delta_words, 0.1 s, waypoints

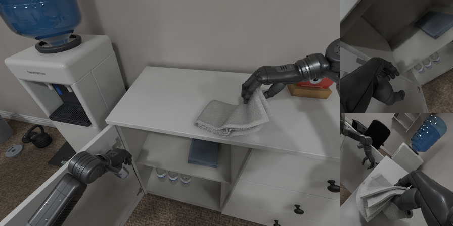R 233 330 397, -35 93 9, -90 -36 23, 3, tips 18 40 124, 23 59 127, 5 58 125, -12 49 119, -27 52 109. L -219 606 328, 0 100 0, -26 0 -97, 40, tips 15 -20 124, 21 -74 126, 4 -75 125, -12 -75 122, -27 -77 109. Camera 790, -4 68 73, 100 6 0

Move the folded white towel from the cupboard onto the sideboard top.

R right 59 down 47 near 8 tipaway 1 tipleft 4 close 3t502537479i496474488m500490495r500500500l500501500 L right 0 close 1t500500500i500500500m500500500r500500500l500500500
